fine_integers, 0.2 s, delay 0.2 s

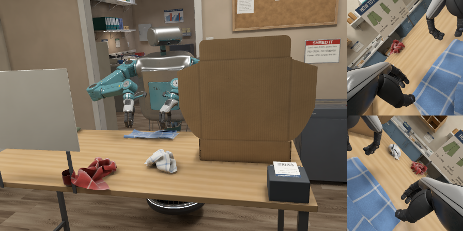R 509 -86 76, 3 0 -100, 99 15 3, 29, tips 15 25 125, 21 69 125, 4 69 126. L 517 121 76, 3 -1 -100, -96 27 -3, 30, tips 15 -24 125, 21 -70 126, 4 -70 125. Base. Camera 1922 568 536, -93 -27 -27, -26 96 -7
50882,-8593,7569,20390,23628,240,2923,1507,2510,12486,2121,6923,12540,385,6942,12554,51741,12088,7648,-18919,24883,-334,3041,1481,-2417,12462,2148,-6961,12564,365,-6955,12538,0,0,0

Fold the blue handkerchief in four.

51082,-7801,3256,20512,23437,444,2948,1522,2488,12488,2116,6846,12537,390,6893,12549,52083,11428,3303,-18787,24996,-418,3071,1501,-2385,12461,2144,-6966,12562,368,-6961,12535,17,-25,-1
